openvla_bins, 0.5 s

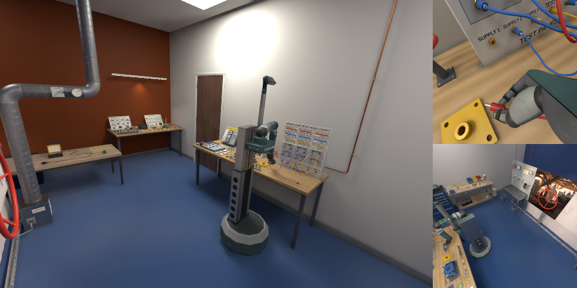R 696 252 2344, -24 41 88, 89 46 3, 4, tips 15 33 124, 16 58 125, 6 45 62. Base. Camera 1711, 5 -96 -28

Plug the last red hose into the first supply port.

163 115 142 133 184 204 0 129 133 126 129 123 126 128 128 128 128 128 128
